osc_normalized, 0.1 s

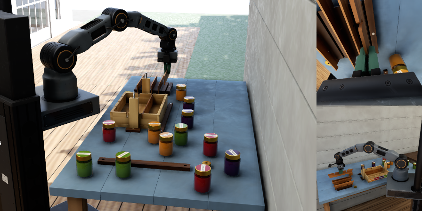R 672 -31 909, 1 0 -100, 59 -81 1, 4. Base. Camera -873 -1470 1492, 67 65 -34, 70 -72 1

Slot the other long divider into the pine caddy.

[-0.080, -0.034, 0.114, 0.005, 0.002, 0.000, 1.00, 0.000, 0.000, 0.000]
